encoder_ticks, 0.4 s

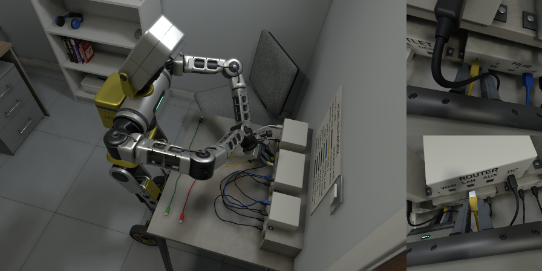R joints 92 5 -113 82 -128 64 -85, 568 27 158, 64 0 -76, -1 -100 0, 14. L joints 85 22 -129 84 -153 45 -72, 592 135 46, 71 0 -71, 0 -100 0, 23. Torso joints 425. Base. Camera 493 -754 1285, -16 59 -79, 96 28 1
3099,2101,766,2980,592,2781,1077,14,3017,2300,581,2999,307,2562,1231,23,425,0,0,2048

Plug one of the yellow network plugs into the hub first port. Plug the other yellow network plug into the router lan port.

3094,2095,767,2951,598,2768,1058,0,3059,2350,585,3141,296,2650,1258,23,425,0,0,2048
